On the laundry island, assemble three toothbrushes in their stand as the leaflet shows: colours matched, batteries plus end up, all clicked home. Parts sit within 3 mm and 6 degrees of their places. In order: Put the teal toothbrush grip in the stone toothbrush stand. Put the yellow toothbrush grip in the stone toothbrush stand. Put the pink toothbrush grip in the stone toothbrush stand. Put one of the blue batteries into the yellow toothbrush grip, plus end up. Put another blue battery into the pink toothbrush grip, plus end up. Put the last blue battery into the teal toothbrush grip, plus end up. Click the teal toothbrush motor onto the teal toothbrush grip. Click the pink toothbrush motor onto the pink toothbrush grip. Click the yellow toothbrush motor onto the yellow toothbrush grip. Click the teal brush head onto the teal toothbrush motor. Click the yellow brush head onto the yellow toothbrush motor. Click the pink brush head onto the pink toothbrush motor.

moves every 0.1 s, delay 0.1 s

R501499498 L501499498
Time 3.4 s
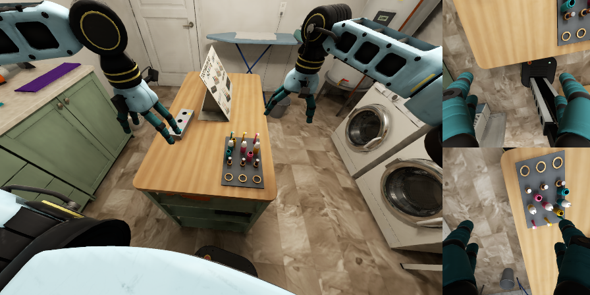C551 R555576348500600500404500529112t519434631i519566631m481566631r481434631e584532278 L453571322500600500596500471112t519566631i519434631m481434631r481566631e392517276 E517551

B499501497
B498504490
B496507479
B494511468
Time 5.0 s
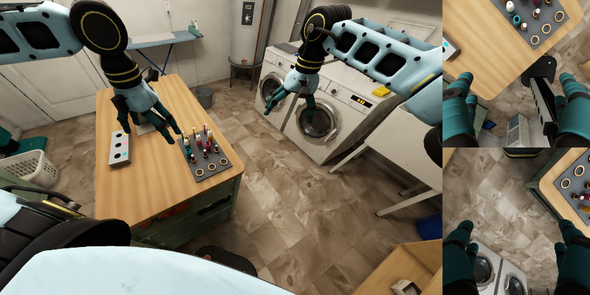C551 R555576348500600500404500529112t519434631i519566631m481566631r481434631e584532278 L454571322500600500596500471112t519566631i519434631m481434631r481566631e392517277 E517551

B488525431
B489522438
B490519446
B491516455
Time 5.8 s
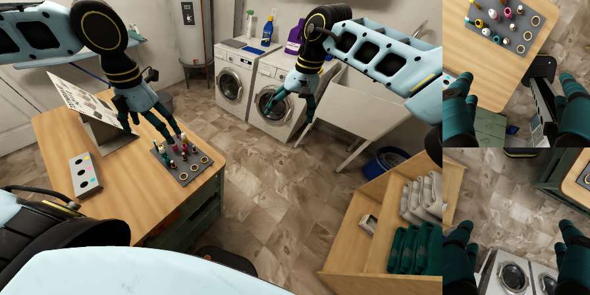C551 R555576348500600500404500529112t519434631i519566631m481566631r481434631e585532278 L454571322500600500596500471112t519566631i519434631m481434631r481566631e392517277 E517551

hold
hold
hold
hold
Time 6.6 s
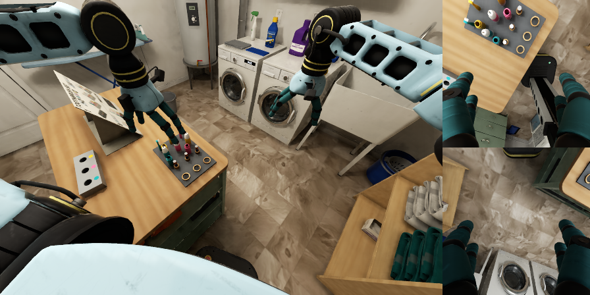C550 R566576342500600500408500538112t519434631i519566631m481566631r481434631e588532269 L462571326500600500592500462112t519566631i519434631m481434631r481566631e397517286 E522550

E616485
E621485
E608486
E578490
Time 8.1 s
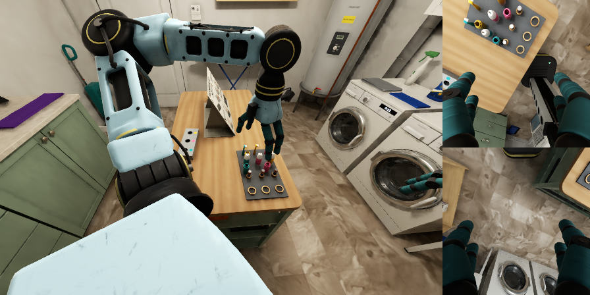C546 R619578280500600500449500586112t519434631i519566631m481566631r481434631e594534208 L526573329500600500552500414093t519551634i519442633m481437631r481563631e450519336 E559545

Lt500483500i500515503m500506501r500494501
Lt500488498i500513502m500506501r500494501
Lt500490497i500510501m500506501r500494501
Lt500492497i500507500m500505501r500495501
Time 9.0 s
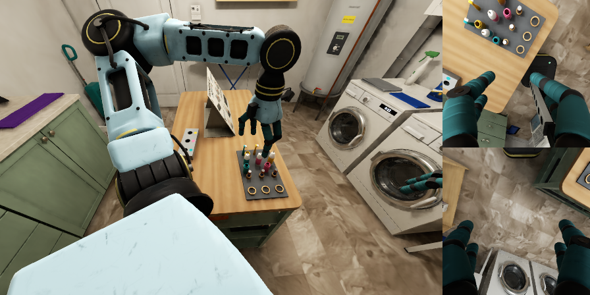C546 R619578280500600500449500586112t519434631i519566631m481566631r481434631e594534208 L526573329500600500552500414046t519526631i519464635m481449632r481551632e450519336 E559545

Li500505499m500504499r500496499
Li500504499m500504499r500496499
Li500504498m500504499r500496499
L499499497i500504498
Li500504498
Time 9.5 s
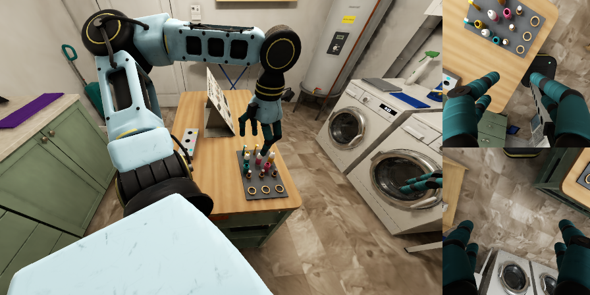C546 R619578280500600500449500586112t519434631i519566631m481566631r481434631e594534208 L526573329500600500552500414039t519526631i519471633m481455631r481545631e450519336 E559545

Li500504499
Li500502499
L499499498
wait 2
L500498498
L500497498
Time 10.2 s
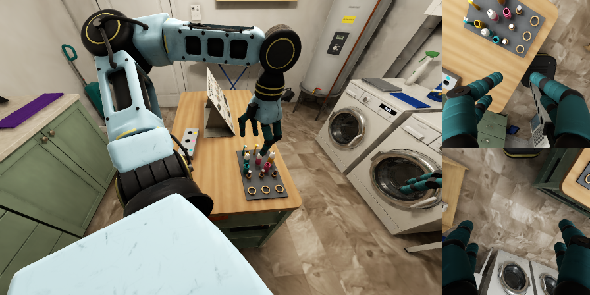C546 R619578280500600500449500586112t519434631i519566631m481566631r481434631e594534208 L526573328500600500552500414036t519526631i519474631m481456631r481544631e450519336 E559545

hold
L499497499
L499498499
hold
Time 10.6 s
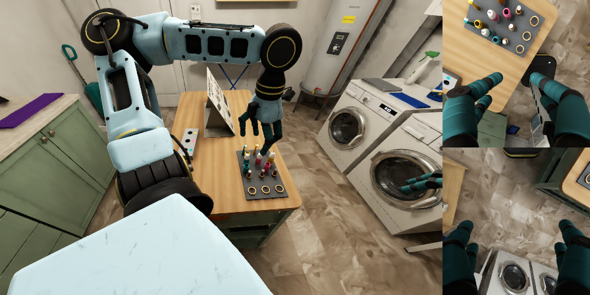C546 R619578280500600500449500586112t519434631i519566631m481566631r481434631e594534208 L526572328500600500552500414036t519526631i519474631m481456631r481544631e450518336 E559545

hold
hold
L499500500500499500500
L497500504500497499500
L494501510500494499500e493504499
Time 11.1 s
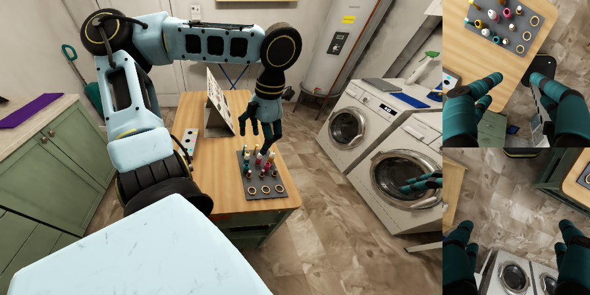C546 R619578280500600500449500586112t519434631i519566631m481566631r481434631e594534209 L526572329500600500553500415036t519526631i519474631m481456631r481544631e449519336 E559545

L491503517500491498500e488507499
L487506522500488497500e483510498
L484509526500485496500e480516499
L482513529499483496500e478520499
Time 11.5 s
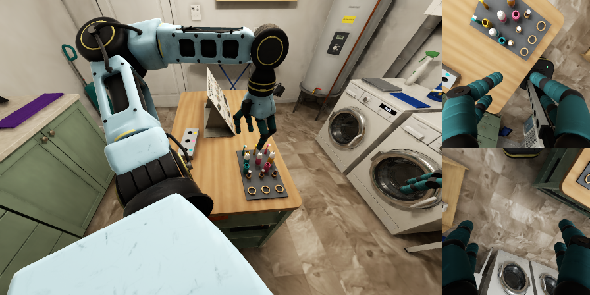C546 R619578280500600500449500586112t519434631i519566631m481566631r481434631e594534208 L523574336504600499563497422036t519526631i519474631m481456631r481544631e444523336 E559545

L482518529498482496500e479525500
L483523528497482496500e481530502
L485529524496483497500e484534504
L489533519495484498500e490537507
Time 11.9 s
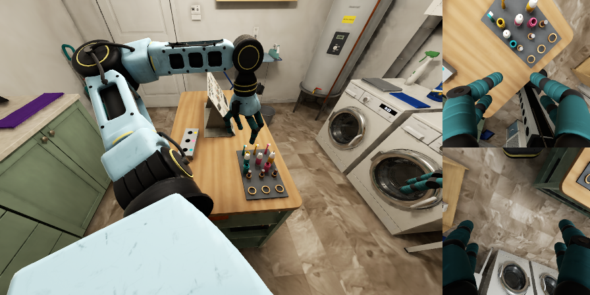C546 R619577280500600500449500586112t519434631i519566631m481566631r481434631e594534208 L518581346509599496577490437036t519526631i519474631m481456631r481544631e437532336 E559545

L494537513495487499500e495540509
L501539507495490500500e502542512
L507540502496493501500e507538513
L512539497498495502500e513534515
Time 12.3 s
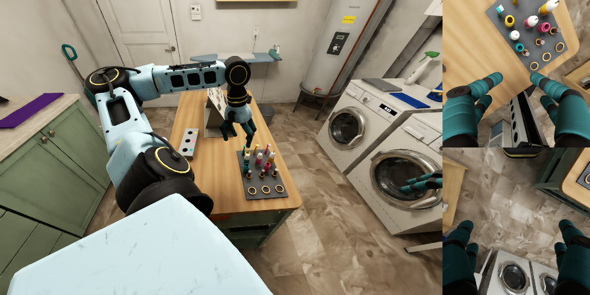C546 R619578280500600500449500586112t519434631i519566631m481566631r481434631e594534208 L517593350511599491584485448036t519526631i519474631m481456631r481544631e436545339 E559545

L516536495500498503500e519527515
L517531493502500504500e522521514
L516527494503501505500
L514522494504502505500
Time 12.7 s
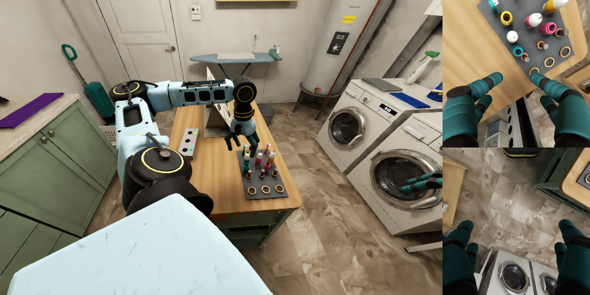C546 R619578280500600500449500586112t519434631i519566631m481566631r481434631e594534208 L522605348507599491586489449036t519526631i519474631m481456631r481544631e442553343 E559545

L512518496505502504500e520510510
Re499499502 L510514497506502504500e518502508
Re499500502 L508510499506501503500e515497506
L505507500506501503500
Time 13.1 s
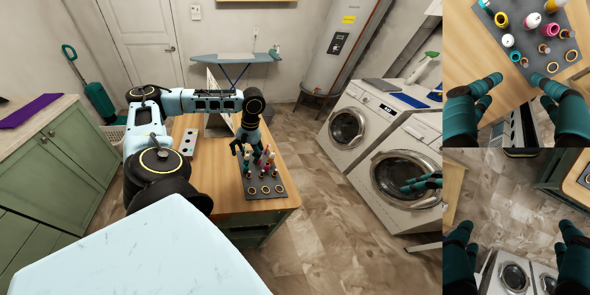C546 R619578280500600500449500586112t519434631i519566631m481566631r481434631e594534208 L526611348502600496585496447036t519526631i519474631m481456631r481544631e448555346 E559545

L503504500
hold
hold
hold
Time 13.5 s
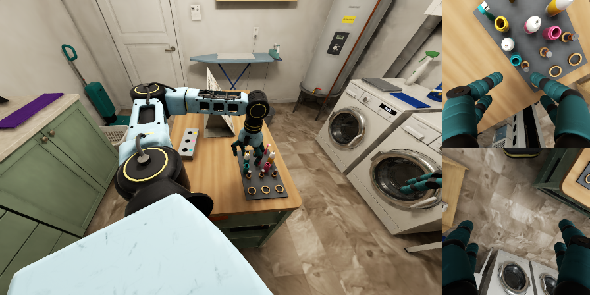C546 R619578280500600500449500586112t519434631i519566631m481566631r481434631e594534208 L527612348500600500585500447036t519526631i519474631m481456631r481544631e450554346 E559545

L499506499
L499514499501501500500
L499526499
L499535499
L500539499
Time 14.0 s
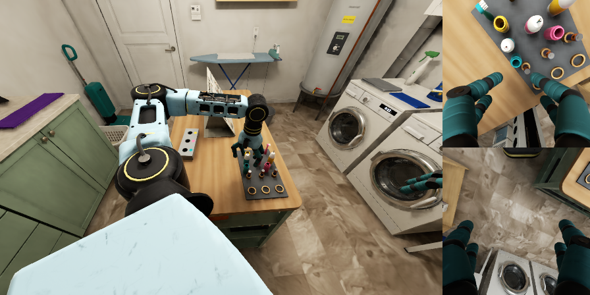C546 R619578280500600500449500586112t519434631i519566631m481566631r481434631e594534208 L527617348500600500584500446036t519526631i519474631m481456631r481544631e450555347 E559545

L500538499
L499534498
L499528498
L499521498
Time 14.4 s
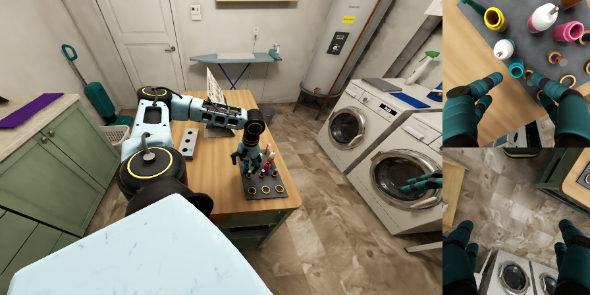C546 R619578280500600500449500586112t519434631i519566631m481566631r481434631e594534208 L527630348500600500584500446036t519526631i519474631m481456631r481544631e452557347 E559545

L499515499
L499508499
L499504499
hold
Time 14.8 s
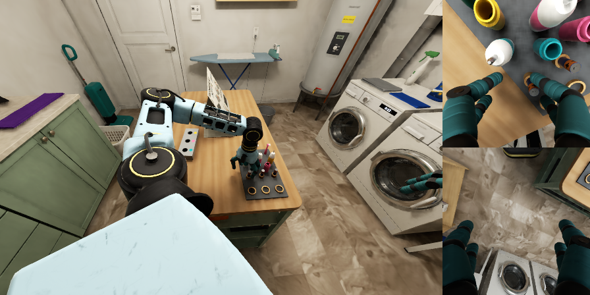C546 R619578280500600500449500586112t519434631i519566631m481566631r481434631e594534208 L526635348500600500584500446036t519526631i519474631m481456631r481544631e453558347 E559545

hold
hold
L500490498
L500480499
L500465499500503500500
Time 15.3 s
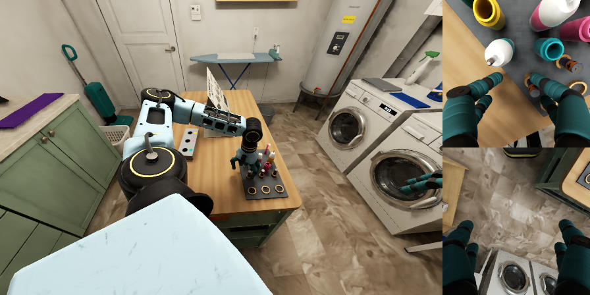C546 R619578280500600500449500586112t519434631i519566631m481566631r481434631e594534208 L527634348500600500584500446036t519526631i519474631m481456631r481544631e452558347 E559545

L500457500500508500500
L501460500500514500500
L502469501500519500500
L503479502500522500500
